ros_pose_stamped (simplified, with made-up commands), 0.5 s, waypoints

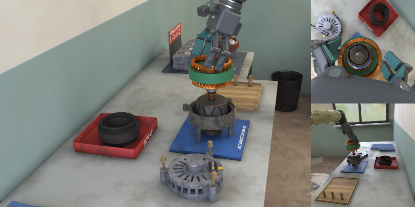R 762 -120 1000, 41 6 -91, 15 -99 0, 109. Camera 893 836 1318, 1 -91 -41, -100 2 -6
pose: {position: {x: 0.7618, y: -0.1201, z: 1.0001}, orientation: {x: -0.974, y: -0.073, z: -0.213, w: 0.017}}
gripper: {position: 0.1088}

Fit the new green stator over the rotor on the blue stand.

pose: {position: {x: 0.7587, y: -0.1203, z: 0.9521}, orientation: {x: -0.975, y: -0.073, z: -0.211, w: 0.017}}
gripper: {position: 0.0950}
